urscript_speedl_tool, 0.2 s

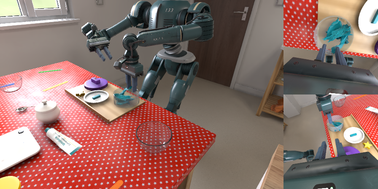R -183 285 887, 54 57 -62, -76 1 -65, 30. L -46 372 714, 0 100 0, -67 0 74, 30. Base. Camera 1196, 0 50 87, 100 0 0

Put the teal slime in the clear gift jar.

speedl(in_tool([0.000, 0.000, 0.000, 0.00, 0.00, 0.00]), a=5) # right
rq_move(185) # right
speedl(in_tool([0.012, 0.008, -0.104, 0.01, 0.00, -0.52]), a=5) # left
rq_move(185) # left
set_base([0.000, 0.000, 0.00])
